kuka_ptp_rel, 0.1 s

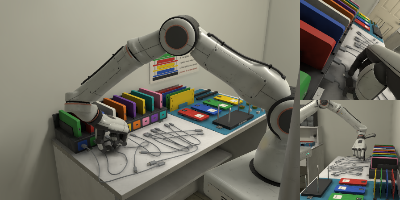R joints -39 50 79 -62 90 116, 613 268 1, 9 -3 -100, 8 -100 3, 0, tips 24 51 154, 26 79 157, 9 62 91, -14 59 80, -31 59 74. Torso joints 518. Base. Camera -317 684 572, 79 -51 -34, -55 -84 -2

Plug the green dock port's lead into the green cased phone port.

PTP_REL {A1 -0.03, A2 -0.10, A3 0.12, A4 0.01, A5 0.01, A6 0.02}
